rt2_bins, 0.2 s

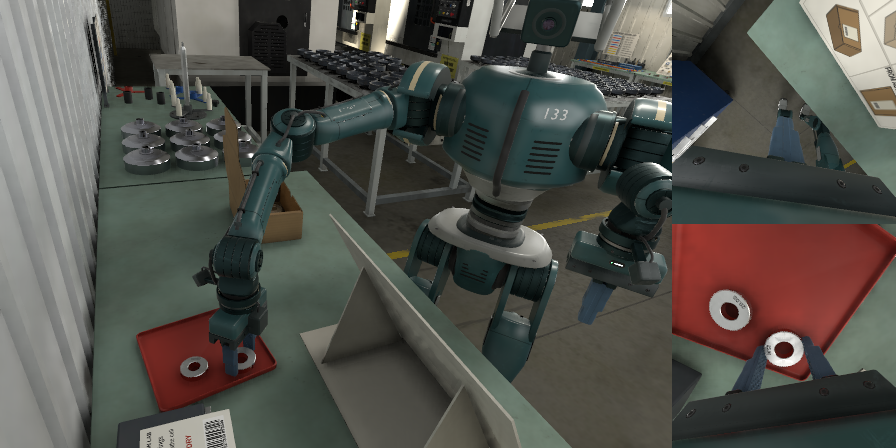R 586 -286 870, 1 0 -100, -98 -19 -1, 50. L 350 202 1050, 1 -1 -100, 0 -100 1, 0. Base. Camera 992 82 1454, -78 -39 -49, -50 86 9

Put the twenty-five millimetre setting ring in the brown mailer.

0 128 128 137 128 128 128 160 128 128 128 128 128 128 255 128 128 128
